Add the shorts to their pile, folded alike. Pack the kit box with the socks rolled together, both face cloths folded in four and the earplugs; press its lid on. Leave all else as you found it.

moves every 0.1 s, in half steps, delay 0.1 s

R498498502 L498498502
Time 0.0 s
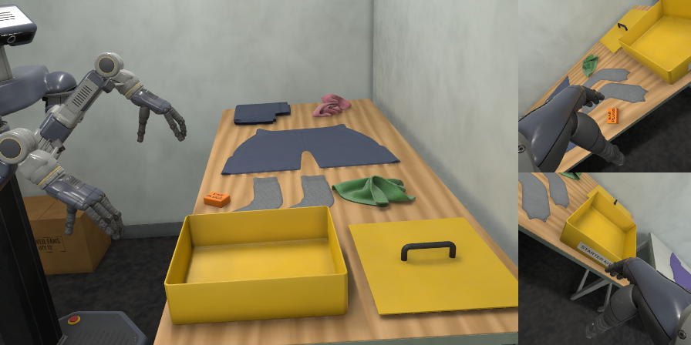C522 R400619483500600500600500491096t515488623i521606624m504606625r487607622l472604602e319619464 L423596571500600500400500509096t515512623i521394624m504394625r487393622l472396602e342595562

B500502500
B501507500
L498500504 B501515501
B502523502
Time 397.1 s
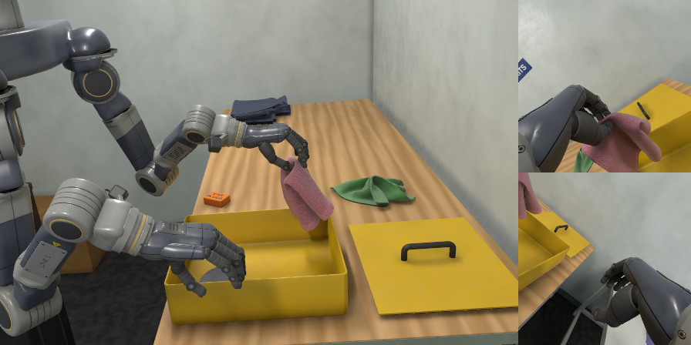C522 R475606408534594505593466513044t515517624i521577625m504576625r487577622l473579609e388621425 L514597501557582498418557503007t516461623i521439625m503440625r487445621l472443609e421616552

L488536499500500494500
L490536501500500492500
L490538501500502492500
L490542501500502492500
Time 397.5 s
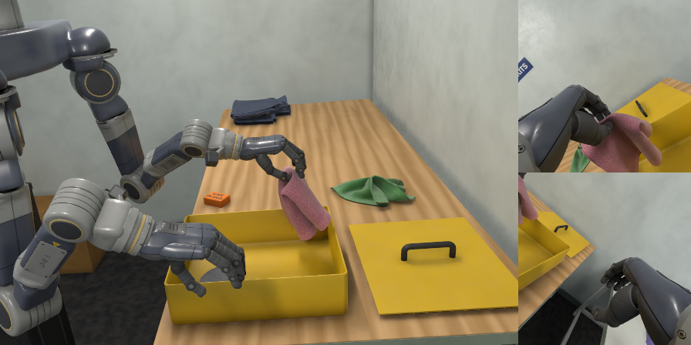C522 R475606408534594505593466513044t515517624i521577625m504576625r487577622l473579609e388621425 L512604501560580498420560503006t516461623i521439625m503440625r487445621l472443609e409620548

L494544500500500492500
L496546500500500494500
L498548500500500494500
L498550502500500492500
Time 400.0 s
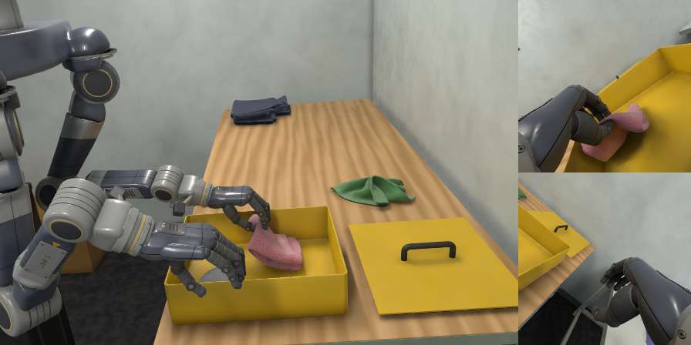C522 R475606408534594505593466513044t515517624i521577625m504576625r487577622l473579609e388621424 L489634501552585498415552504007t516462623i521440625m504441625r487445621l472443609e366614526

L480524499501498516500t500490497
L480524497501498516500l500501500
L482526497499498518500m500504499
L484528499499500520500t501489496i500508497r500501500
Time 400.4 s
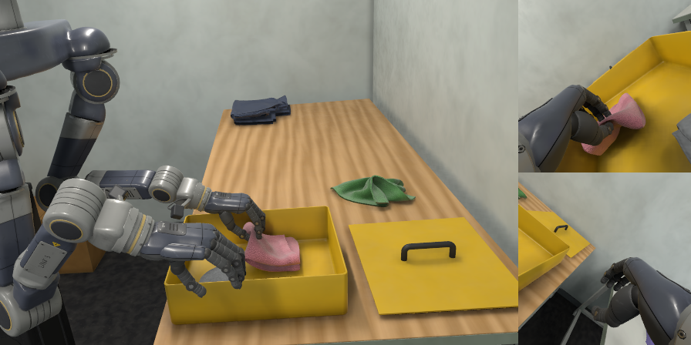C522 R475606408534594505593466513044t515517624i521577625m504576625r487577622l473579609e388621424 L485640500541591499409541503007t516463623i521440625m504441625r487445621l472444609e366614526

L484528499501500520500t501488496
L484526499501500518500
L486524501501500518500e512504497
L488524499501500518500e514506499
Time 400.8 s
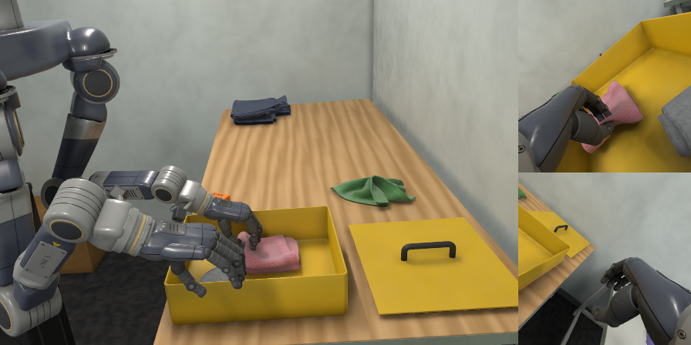C522 R475606408534594505593466513044t515517624i521577625m504576625r487577622l473579609e388621424 L481646500528596499404528503006t516463624i521441625m504442625r487446622l472444609e368615527

L490524501501500516500
L492518500501500512500i499507498
hold
L496504502
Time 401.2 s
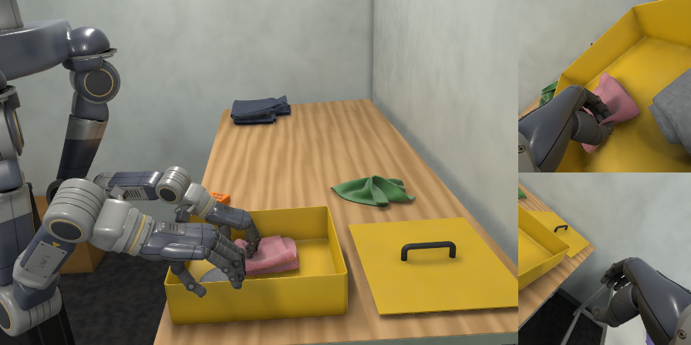C522 R475606408534594505593466513044t515517624i521577625m504576625r487577622l473579609e388621425 L479651500518598500402518503007t516463624i521442625m504442625r487446622l472444609e371616527

hold
L498502502r501501500l500501500
L498502502
L496502502498500502500m500504499r500501500
L494502502t501488496m500503499
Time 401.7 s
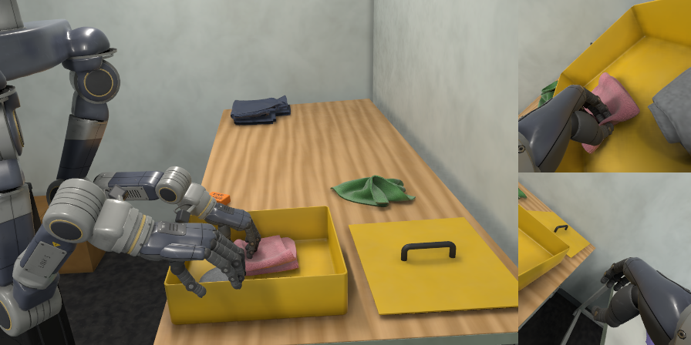C522 R475606408534594505593466513044t515517624i521577625m504576625r487577622l473579609e388621425 L479651500518598500402518503007t516463624i521442625m504442625r488446622l472445609e371616527

L492502502500500502500t500493498i500504499m500502499r500498500l500497500
L492502500500500504500t500502500i500498500m500497500r500492500l500492500
L492500500t499506500i500495500m500495500r500491500l499491500
L492500502t499508500i500494500m500493500r500490500l500492500
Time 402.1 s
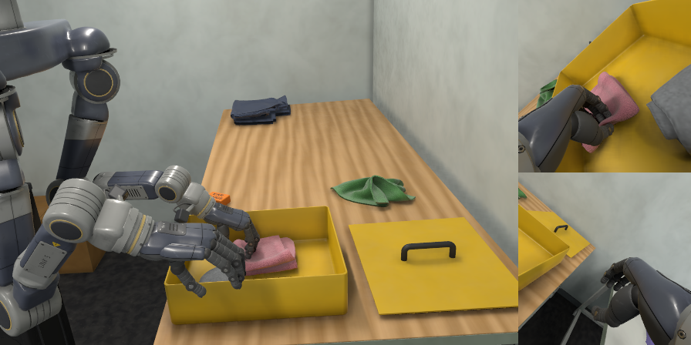C522 R475606408534594505593466513044t515517624i521577625m504576625r487577622l473579609e388621425 L478651500516599500401516503010t515465624i521440625m504440625r487442622l472440609e371616527

L494500502500500502500t500508500i500493500m500492500r500492500l501493500
L494500500t500506500i500492500m500492500r500494500l501493500
L494500500500500502500t500504500i500492500m500492501r500496500l501494500
L494500502t500505500i500491500m500491501r500495500l500494500
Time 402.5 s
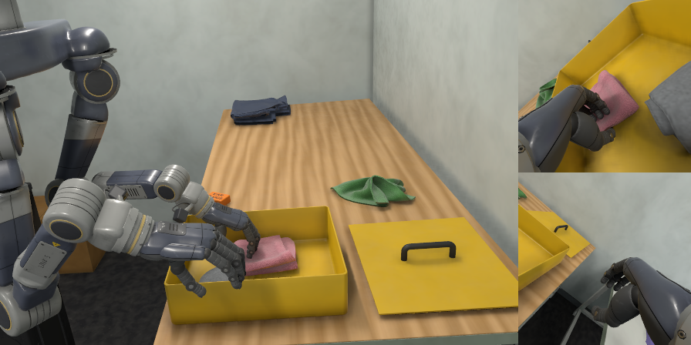C522 R475606408534594505593466513044t515517624i521577625m504576625r487577622l473579609e388621425 L477651500515599500401515503028t515474624i521431625m504431624r487432622l472430609e370616527

L494498502500500502500i500493500m500492501r500496500
L492498502t500506500i500492500m500491500r500494500l500494500
L494498500500500502500l500496500
L494498500500500502500t500506500i500494500m500493500r500495500l500494500
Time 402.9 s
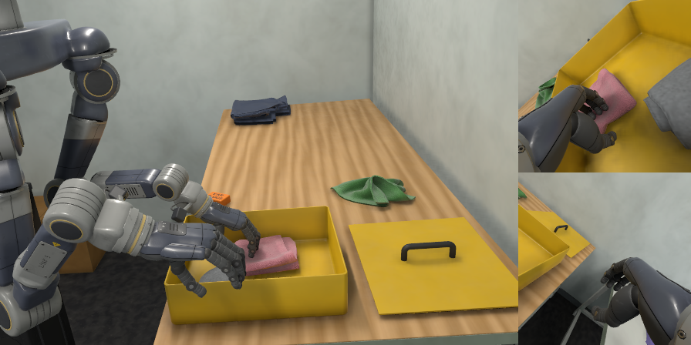C522 R475606408534594505593466513044t515517624i521577625m504576625r487577622l473579609e388621424 L475651500513599500401513503043t515480624i521422625m504422625r487425622l472424609e370616527

L494498502500500502500m500495500
L494500502t500506500i500496500m500493500r500495500l500495500
L494498502500500502500i500500501m500495500
L494490502i500502500m500497500
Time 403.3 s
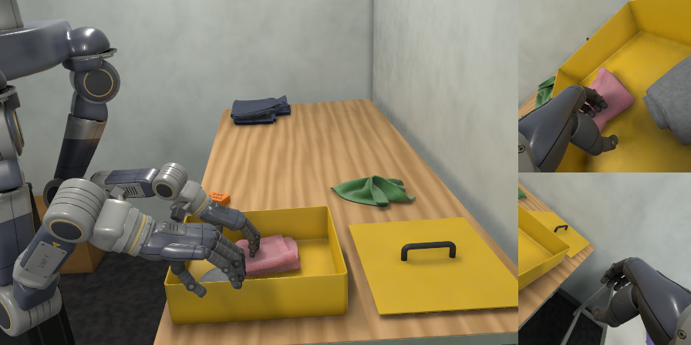C522 R475606408534594505593466513044t515517624i521577625m504576625r487577622l473579609e388621424 L474650500512599500401512503055t515486624i521416625m504415625r487420622l472418609e370616527

L496470502m500500501l500499500
L500452504m500504500
L504444506m500505500
L506442508m500504500
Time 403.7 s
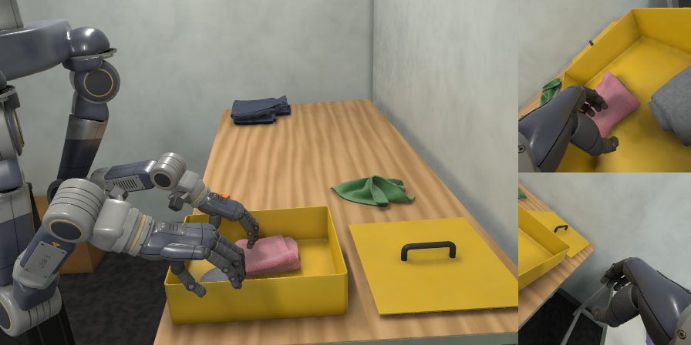C522 R475606408534594505593466513044t515517624i521577625m504576625r487577622l473579609e388621425 L474643500511599500401511503055t515488624i521419625m504415625r487419622l472416609e371616528

L511440509498500498500m500502500
L515440513500500496500
L521440515500500496500
L529442518500500496500
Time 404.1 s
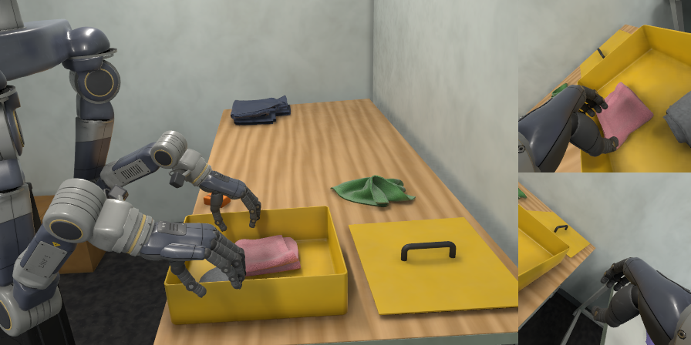C522 R475606408534594505593466513044t515517624i521577625m504576625r487577622l473579609e388621425 L477630503513599500401513503054t515488624i521419625m504418625r487419622l472416609e381620532

L533448520500500496500
L535452520500500496500
L535458520500500496500
L529466518500500496500
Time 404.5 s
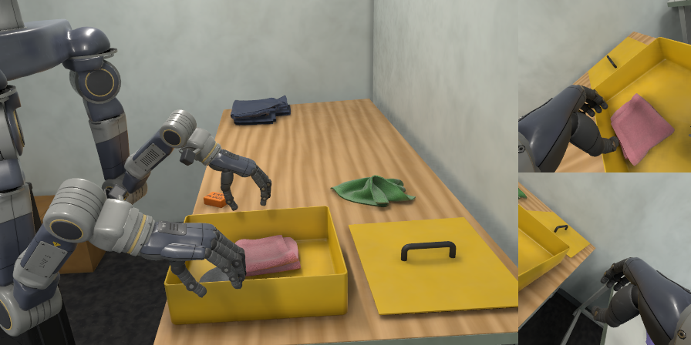C522 R475606408534594505593466513044t515517624i521577625m504576625r487577622l473579609e388621425 L485619507516599500401516503054t515488624i521419625m504418625r487419622l472416609e400621543

L515482509
hold
hold
hold
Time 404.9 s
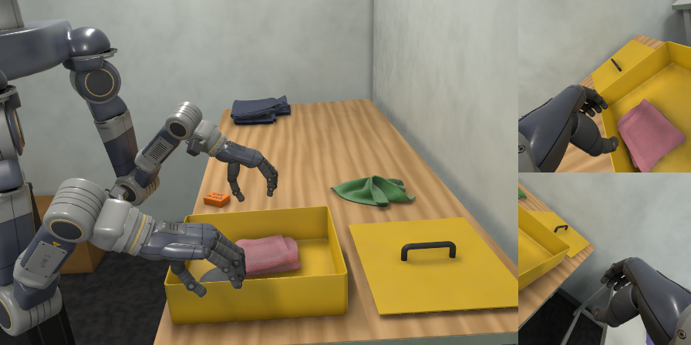C522 R475606408534594505593466513044t515517624i521577625m504576625r487577622l473579609e388621425 L489616508517599500402517503054t515488624i521419625m504418625r487419622l472416609e408620547

B501503500
B502510501
B504520502
B507528504
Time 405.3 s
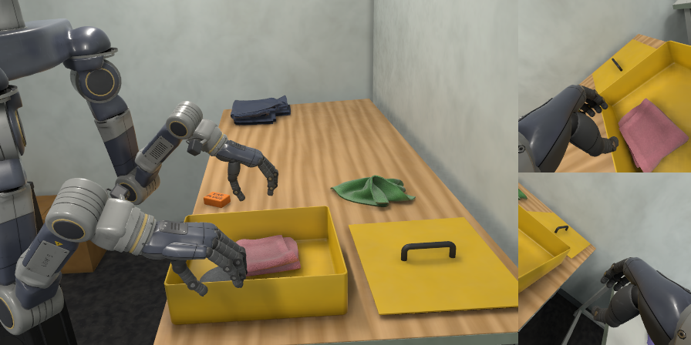C522 R476606410534594505593466513044t515517624i521577625m504576625r487577622l473579609e388621426 L489615510517598500402517503054t515488624i521419625m504418625r487419622l472416609e408620549

B509536505
B510543506
B511550506
B513555506
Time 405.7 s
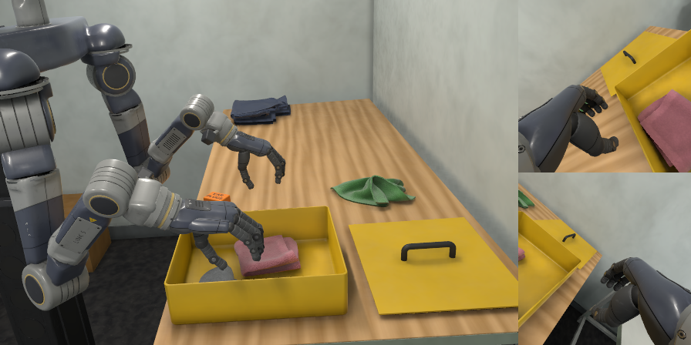C522 R483606429534594506593466515044t515517624i521577625m504576625r487577622l473579609e394621441 L495616529517599500401517501054t515488624i521419625m504418625r487419622l472416609e412620564

B514559507
B515563508
B515565509
B515567508
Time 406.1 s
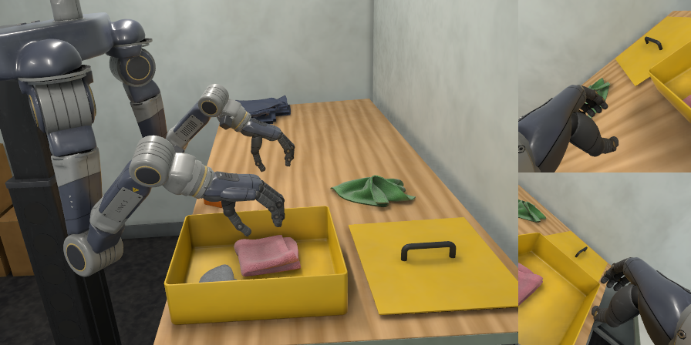C522 R494606457533594506593466517044t515517624i521577625m504576625r487577622l473579609e404621467 L503616558517598501402517499054t515488624i521419625m504418625r487419622l472416609e419620590

B515567508
B515566508
B515564508
B514561508
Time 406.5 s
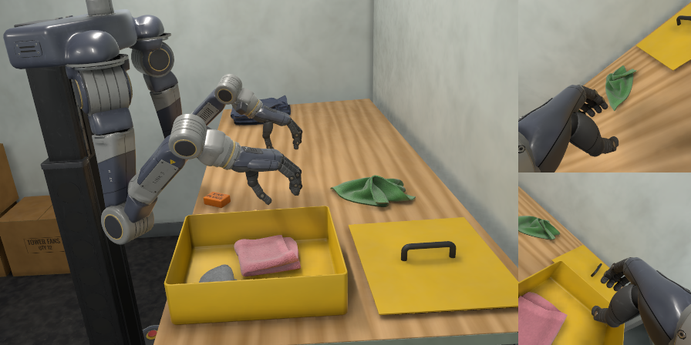C522 R504605489533594507592466519044t515517624i521577625m504576625r487577622l473579609e414621496 L510616590517598501402517496054t515488624i521419625m504418625r487419622l472416609e426620620

B513556507
B512551506
B511545506
B509538505
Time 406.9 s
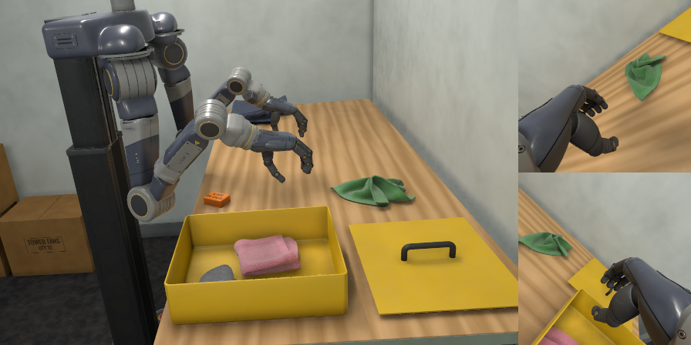C522 R512605516533594508592466521044t515517624i521577625m504576625r487577622l473579609e422621522 L516616617517599501402517494054t515488624i521419625m504418625r487419622l472416609e432620646

B507530504
B505522503
B503514502
hold
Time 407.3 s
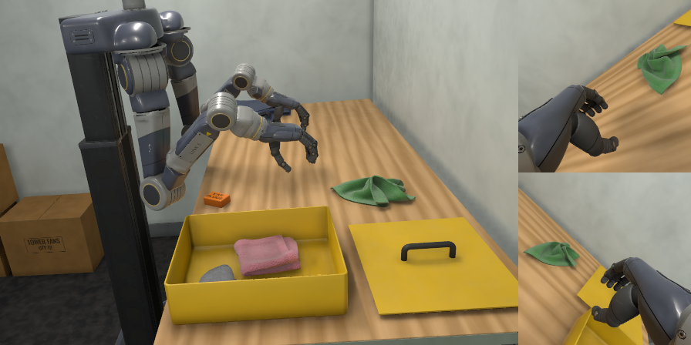C522 R516605529533594508591466522044t515517624i521577625m504576625r487577622l473579609e427621536 L519616631517599501402517493054t515488624i521419625m504418625r487419622l472416609e434620660

hold
hold
hold
hold
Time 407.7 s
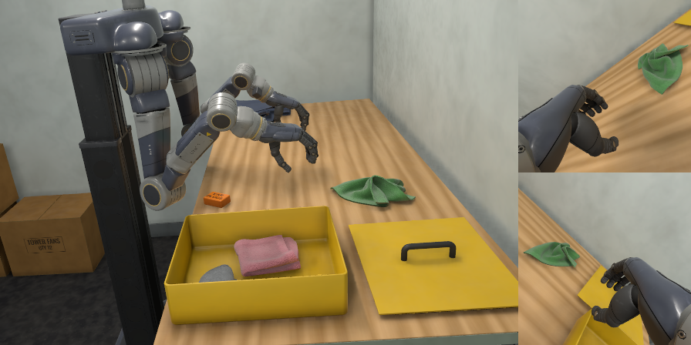C522 R516606529533594508591466522044t515517624i521577625m504576625r487577622l473579609e427621537 L519616630517598502402517493054t515488624i521419625m504418625r487419622l472416609e435620661

hold
R519502511498498502500m500501500 L516498499500504500500
R537506516498498506500t500499500r500501500 L534498496500508502500t500499500m500501500
R549508519498498508500 L546500493500510504500
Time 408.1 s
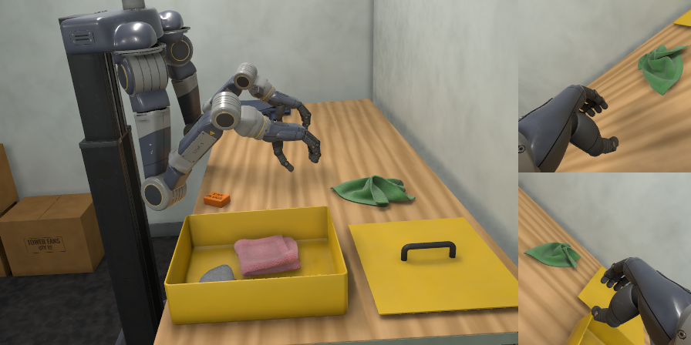C522 R519606531532595508592467523044t515517624i521577625m504576625r487577622l473579609e428621536 L521615630517599501402517495054t515488624i521419625m504418625r487419622l472416609e436620662

R553510521498498506500i500501500m500501500l500501500 L550500495500510502500i500501500l500501500
R554510525496496506500 L552500495500512502500
R554508527496496508500t500499500r500501500 L552498495500512502500t500499500
R558508527498498508500 L554496493500512502500
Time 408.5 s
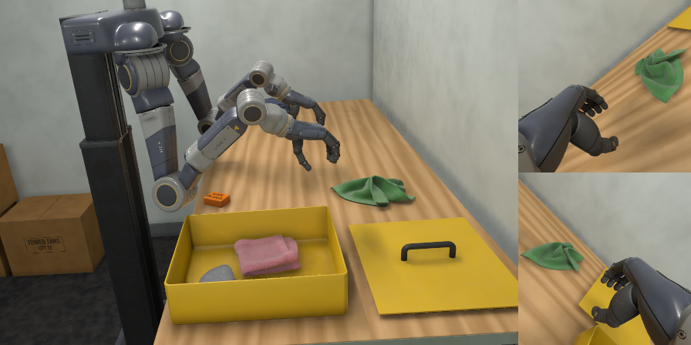C522 R531609536525597507593474526046t515517624i521577625m504577625r487578622l472580609e436619528 L533616629514599500401514503053t515487624i521420625m504419625r487419622l472417609e448616668

R562510526498496508500i500501500m500501500l500501500 L556498493498512502500t500499500i500501500r500501500
R562512524496496508500 L556500493498512502500m500501500
R560510527496496506500t500499500r500501500 L556498495500512502500m500501500l500501500e549468515
R558510527498496506500 L556498493500512502500
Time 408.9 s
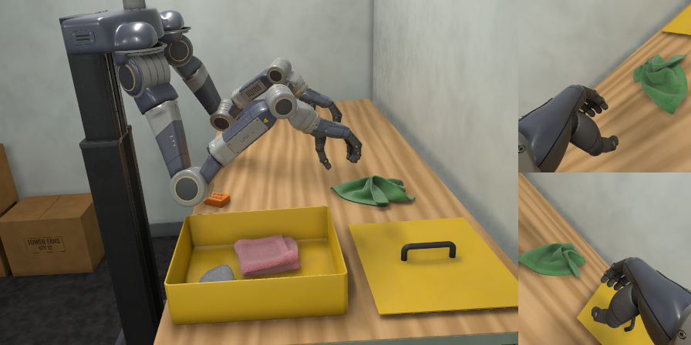C522 R544611541518598505594481529047t515516624i521578625m504578625r487578622l472581609e449614521 L546616627512599499401512513051t515486624i521420625m504420625r487419622l472417609e459611671

R558510525498498508500t500499500i500501500m500501500l500501500 L554498495500512502500
R556510525496498508500 L550498495500512502500
R551508523496496506500t500499500r500501500 L548498495500510500500t500499500
R547506521498496506500 L544498493498510500500m500501500
